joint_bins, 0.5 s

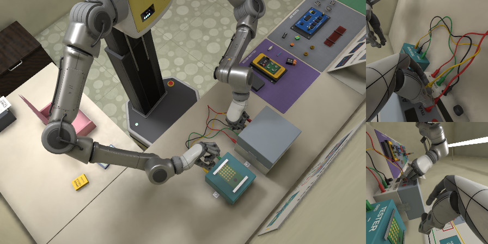R joints 19 68 -55 96 10 29 2, 607 -298 186, 72 36 -59, -4 88 48, 10, tips 17 32 122, 18 70 124, 7 47 80, -11 43 71. L joints 48 18 -68 95 35 -63 -25, 603 -87 115, 47 18 -86, 9 96 25, 0, tips 18 -40 122, 19 -63 124, 7 -49 67, -11 -47 60. Torso joints 864. Camera 758 -590 1234, -30 30 -91, 81 59 -7

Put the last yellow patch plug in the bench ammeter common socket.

128 128 128 128 128 128 128 25 128 128 128 128 128 128 128 128 128 128 128 128 128 128 128 127 129 129 127 0 129 120 123 130 136 123 128 128 128 128 128 129 128
